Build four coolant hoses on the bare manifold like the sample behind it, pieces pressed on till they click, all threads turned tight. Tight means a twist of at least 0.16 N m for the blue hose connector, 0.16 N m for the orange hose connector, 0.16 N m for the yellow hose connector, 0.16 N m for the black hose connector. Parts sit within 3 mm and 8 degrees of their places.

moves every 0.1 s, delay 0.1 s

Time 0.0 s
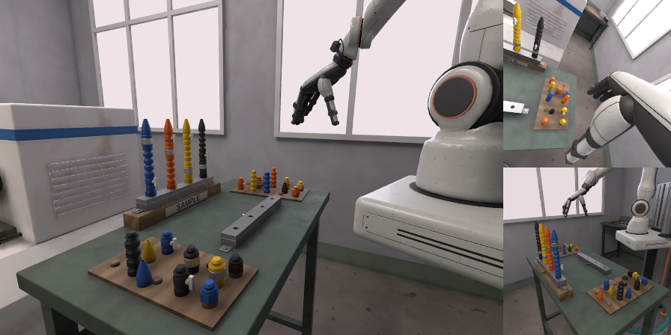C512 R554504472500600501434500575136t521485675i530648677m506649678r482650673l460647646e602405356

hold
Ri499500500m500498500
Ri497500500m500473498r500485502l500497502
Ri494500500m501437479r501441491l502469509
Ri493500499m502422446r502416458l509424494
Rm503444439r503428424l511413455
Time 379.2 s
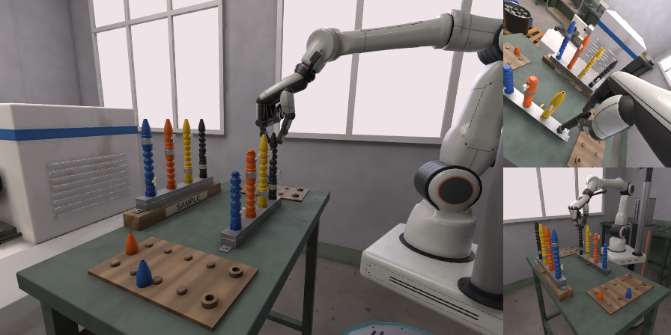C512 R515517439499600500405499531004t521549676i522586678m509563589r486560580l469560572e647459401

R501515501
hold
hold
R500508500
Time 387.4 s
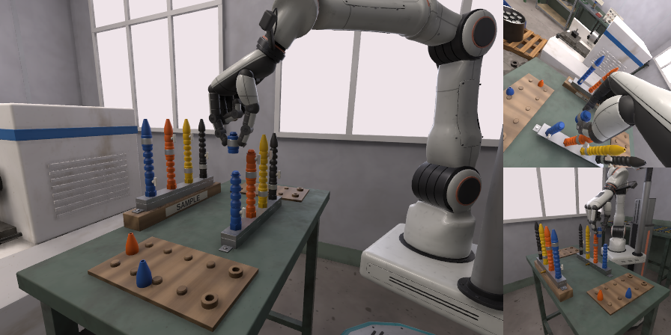C512 R487515392500600501410500543011t521543676i522586678m509563589r486560580l469559573e620457406

R504514491499500500500
Rt502514496m500501500r500501499
R501499501
hold
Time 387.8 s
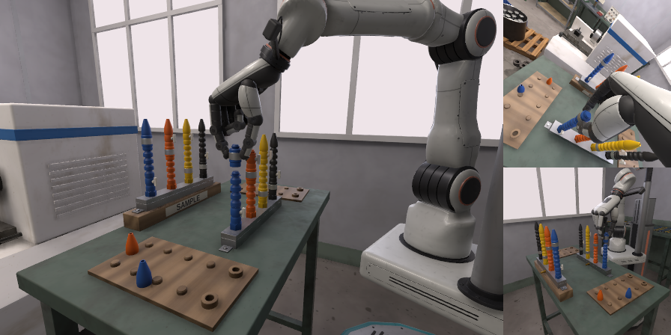C512 R489520385500600501410500543011t522543676i522586678m509564589r486560580l469559573e620457406

R501500501t502516496i502485496
R501504501t501517495i502484495
R501508502
R501509502t501517495i503482494
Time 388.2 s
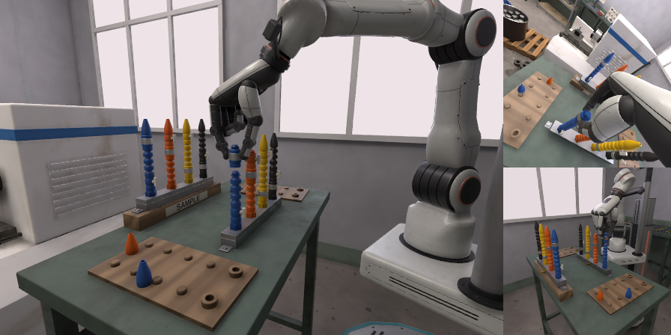C512 R489521385500600500410500543010t522544676i522587678m510564589r486561580l469559573e620457406

R501507501
R501505500
R501503500t501513497i502486496
R501502501t500504499i500495499
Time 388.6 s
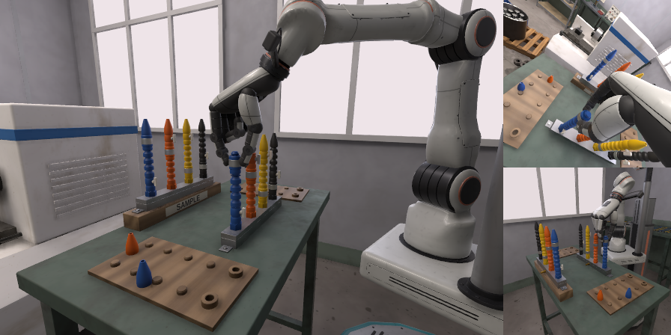C512 R489525386500600500410500543010t523544676i522587678m510564589r486561580l469559573e620457406

R501501501t500499500i500501500
R501499501t500499500i500501500
R501497501t500499500i500502500
R501491500t500498500i500502500
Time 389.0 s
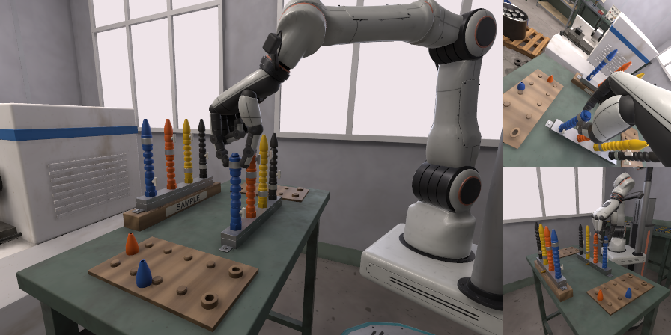C512 R489525386500600500410500543013t522542676i522588678m510564589r486561580l469559573e620457406

R501483500t499502500i500496499m499498516r500496514l501496512
R501479500t500510498i502489497m499498513r500497511l501497510
R501480500t501517496i503482495m500499506r500499505l501499504
R501488500t500499501i500501501m500500505r500500504l500500503
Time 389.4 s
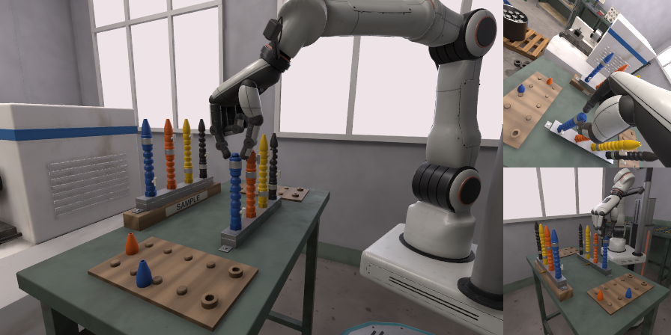C512 R489521386500600500410500543011t522542676i522588678m509562597r486557587l470556579e620457406

Rt499497502i498506502
Rt499495503i498508503
Rt500503499i500497499m500500499r500501500l501500500
R501499501t500502500i500500501m500501500r500500501l501500501
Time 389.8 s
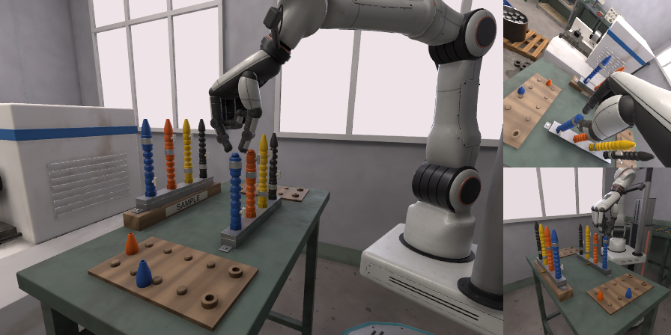C512 R489517386500600500410500543005t522547677i522584678m509562605r486557593l469556584e620457406

Rt499505500i500497500
Rt499502501i500498501m500500501l500500501
Rt500504500i501495500
Rt500504500i500495500
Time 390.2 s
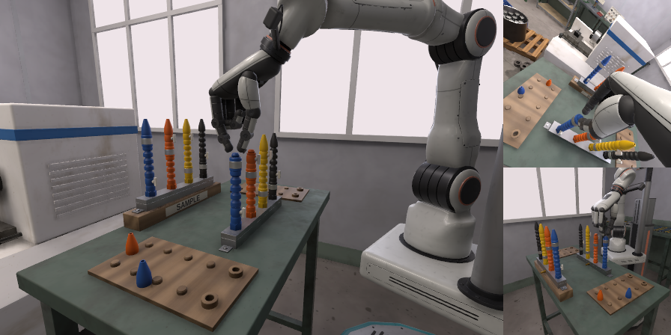C512 R489517386500600500410500543000t521551677i523582678m509562605r486557594l470556585e620457406

Rt500505500i500495500
Ri500495500
Rt500504500
Rt501503499i501496499r500500499l500500499
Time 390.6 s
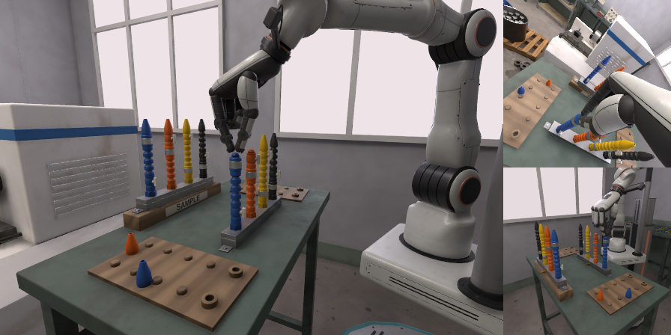C512 R489517386500600500410500543000t521556677i523576679m509562605r486557594l470556585e620457406

Rt501511497i502489496m500500497r500501497l500500497
Rt501511496i502488496m500499495r500500496l501501496
Rt500504499i500496499r500500496l502501496
Rt500503499m500500495r500500496l501501496
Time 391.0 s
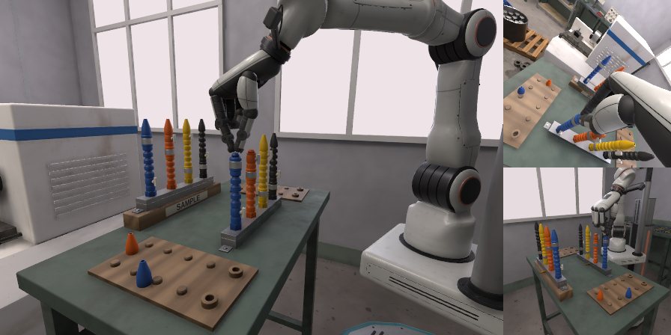C512 R489517386500600500410500543000t521558676i524574678m509562603r486557591l470556582e620457406

Ri501497499m500500495r500500496l500500497
Rm500501496r500501496l500501497
R501499501t500503499
Rm500501500
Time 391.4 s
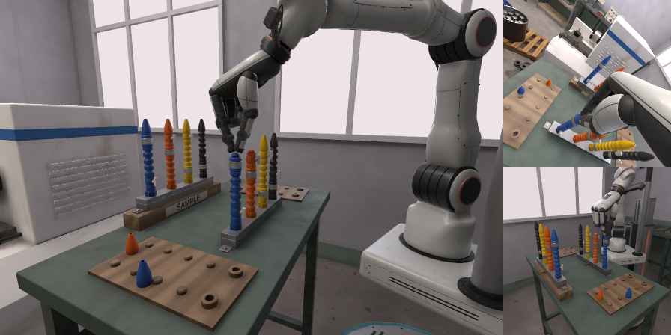C512 R489517386500600500410500543000t521557677i524574679m509561597r486557587l470557578e620457406

Rr499501500
Rl500499501
hold
R501501501
R501503501
R500505500
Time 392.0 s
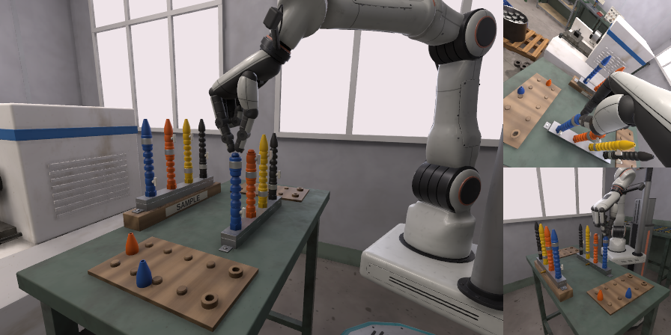C512 R489517386500600500410500543000t521557677i524574678m509562596r486558586l469557578e620457406

R501507500t501506498i501494498m500500501
R501509500t501513495i502487495m500500499
R501511500t502519493i503481493m500500497r500501497l500501498
R501514500m500500496r500501496l501501497
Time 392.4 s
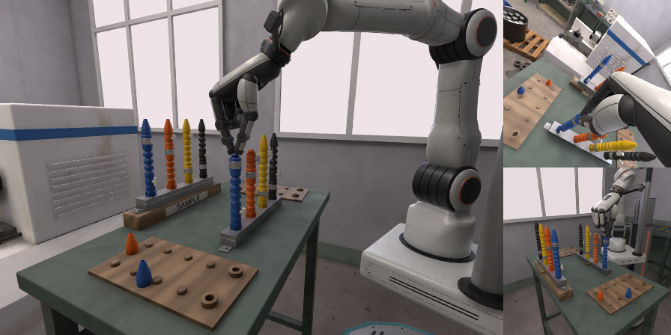C512 R489518386499600500410499543000t521557676i524573678m509562597r486558586l469557578e620456406

R502516501m500500496l501501497
R502517501m500501496r500501497l501501497
hold
Rm500501498r500502497l500501498
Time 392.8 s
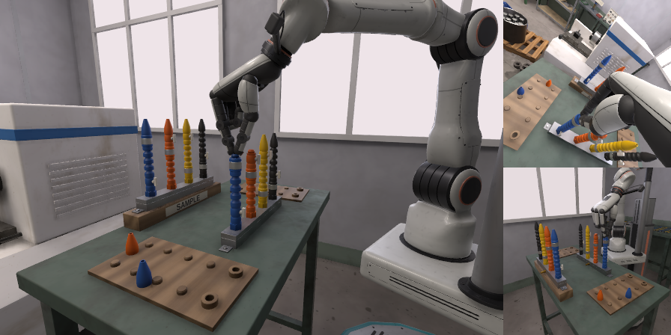C512 R489518386499600500410499543000t521557676i524572678m509563592r486559582l470558574e620456406

hold
hold
R501510500
R501502499
R498491496t502510496i501492496m500499503r500499502l501499502
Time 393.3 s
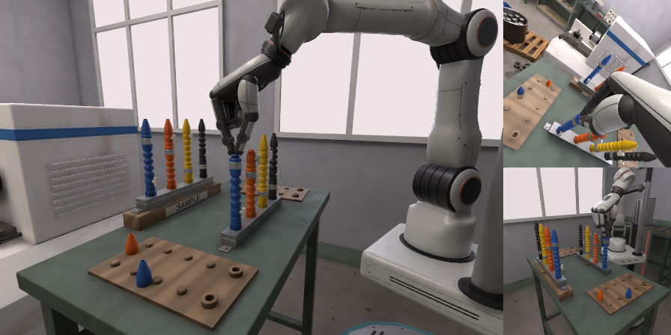C512 R489518386499600500410499543000t521557676i524572678m509564590r486561580l469559572e620457406

R492483491t500493500i498510500m500498510r500499506l501499505
R481490479t500481500i497522500m500500511r500495510l502496508
R472506468t500480501i497521500m500499511r500497511l501497509
R468521464t500486501m500500507
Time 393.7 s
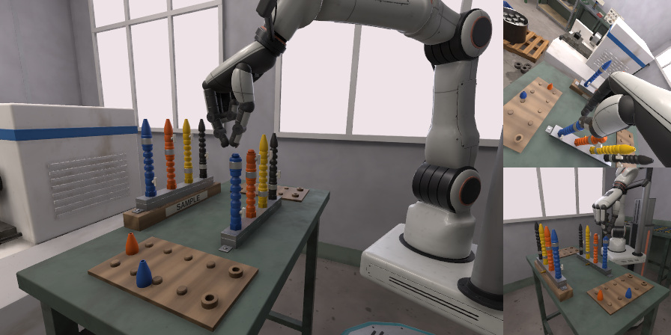C512 R486514383500600500410500543000t521555675i524576678m509562596r486560584l469558576e614457404

R468527465500500500500r500500503l500500504
R470530467r500500502
R471532467
R472534468499500501500
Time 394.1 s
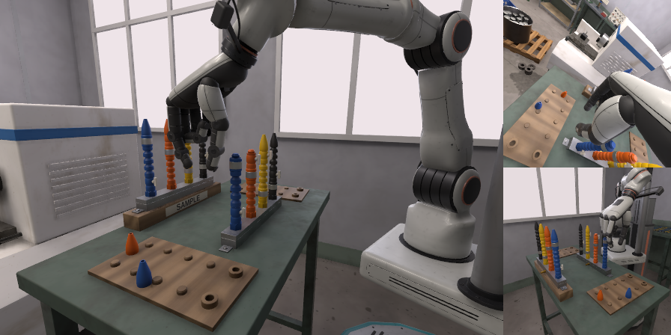C512 R471524365502600501410501544020t521537677i521595678m509562605r486557593l470555584e598462395

R473535469
R473537470
R474538472
R480534478499500501500
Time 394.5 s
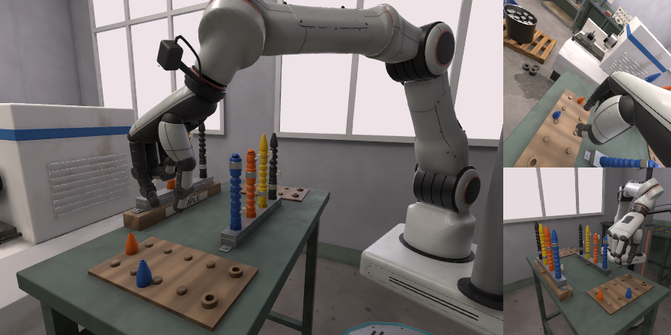C512 R459540351502600501410501544020t521537677i521595678m509562605r486557594l470555584e583471386

R487527485
R494515492
hold
R501498501
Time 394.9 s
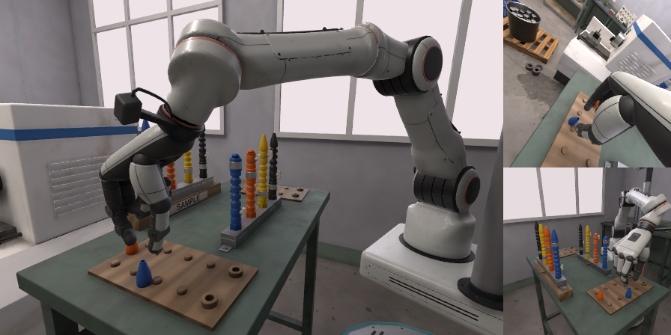C512 R453552344502600501410502544020t521537677i521595678m509562605r486557594l470555584e575478381

R501499501500500500500
hold
hold
R501511501499500501500
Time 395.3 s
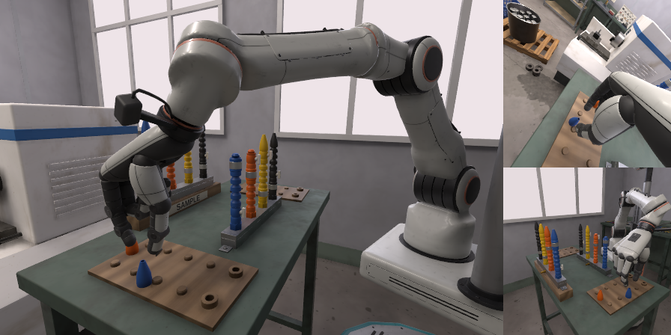C512 R453552344502600501410501544020t521537677i521595678m509562605r486557594l470555584e576478381

R500523501499500502500
R500528501
R501523501t500504500i500498500
R502517501t500506500i500496500
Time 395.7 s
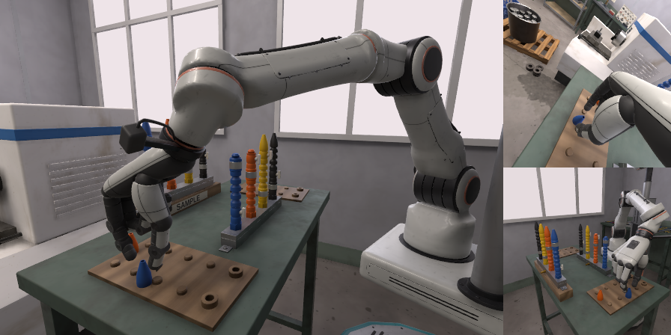C512 R452560344500600500410501543020t521537677i521595678m509562605r486557594l470555584e575478381

R501512501
Rt500505500i500496500
R501501500t500504500i500496500
Rt500504500i500496500
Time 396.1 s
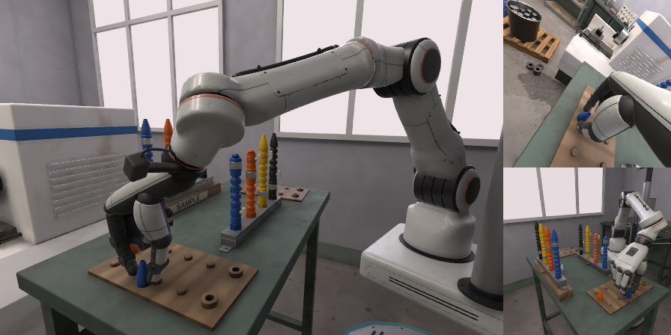C512 R452566344500600500410500543013t521543677i522592678m509562605r486557594l470555584e575479381

Rt500504500i500496500
Rt500505500i501495500
Rt500508498i501492498m500500499r500501499l500500499
Rt502518494i503483494m500499495r500500496l501500496
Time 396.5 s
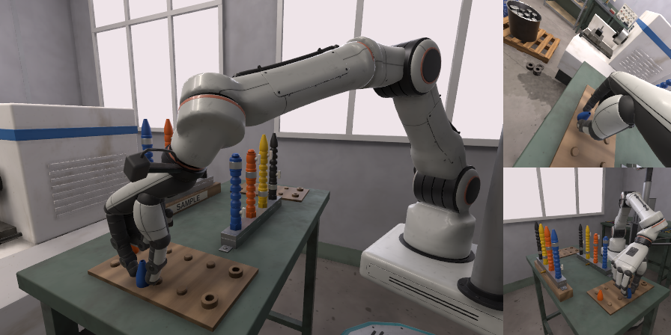C512 R452566344500600500410500544007t522547677i522588678m509562605r486557594l470555584e575479381

Rt502526490i504475490
Rm500500495r500500496l501501496
Rt502526491i504475491m500500495r500500496l501501496
Rr500500496
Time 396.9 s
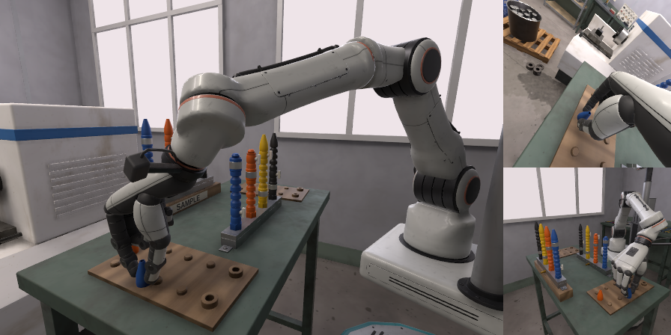C512 R452566344500600500410500544004t522549676i522586678m509562600r486557590l470556581e575479381

Rm500500496r499501496l500501497
R501497501m500500496r499501496l500501497
R501485501
R502471503m500500496r500501496l500501497
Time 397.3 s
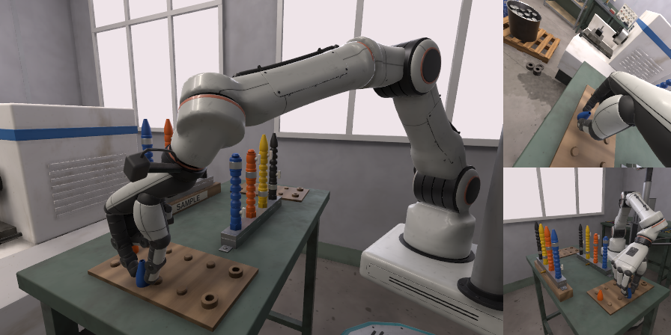C512 R452566344500600500410500544004t522549676i522586678m510562595r486557585l470557576e575479381

R507459508m500501496l500501497
R513453513
R518452518m499501497r500502498l500501499
R522454523501499500500
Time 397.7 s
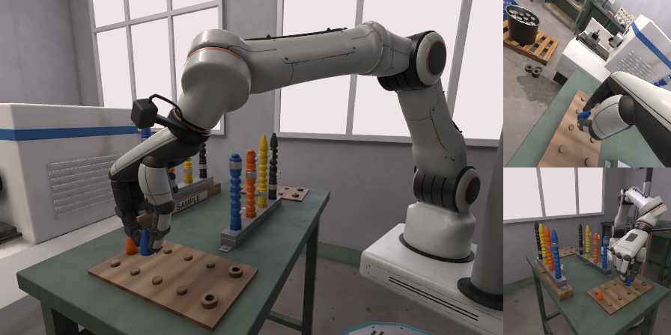C512 R455550347500600500410500544004t522549676i522586678m510563591r486558581l469558573e580474384

R525457526
R526459528m500501500r499502499
R527462529
R529464530
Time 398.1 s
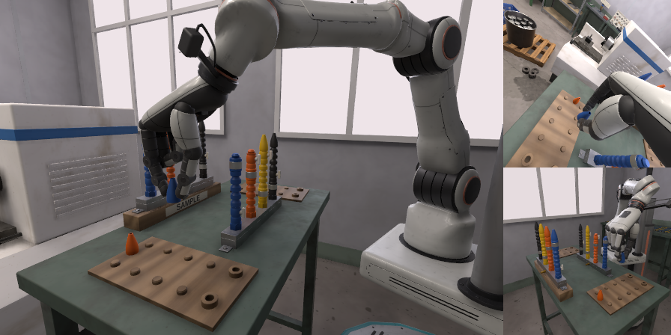C512 R465531358499600500410499543005t522549676i522586678m509563589r486560580l469559572e592465392

R530467531
R532468534
R533472535
R533478535
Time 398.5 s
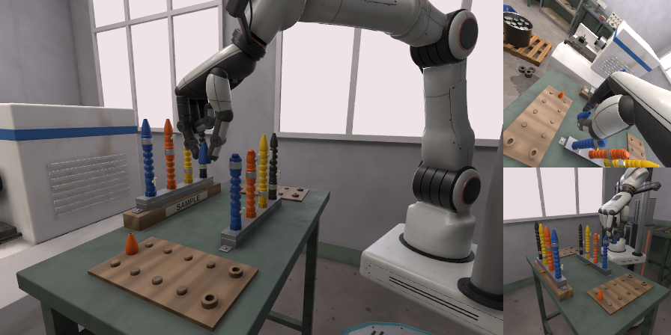C512 R477517372499600500410499543005t522549676i522586678m509564589r486561579l469559572e606459400

R528491530
R521503522
R512506512
hold
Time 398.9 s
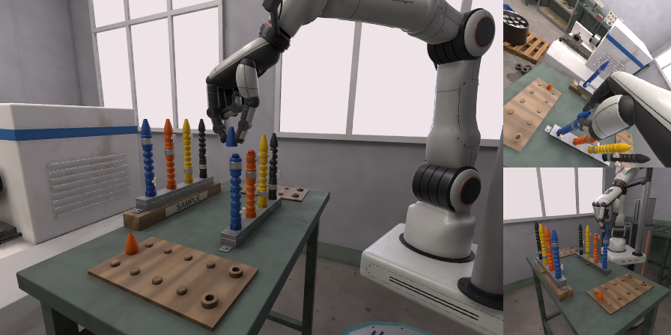C512 R488512384499600500410499543005t522549676i522586678m509564589r486561579l469559572e620457406

hold
hold
R501503501
R501507501500501499500
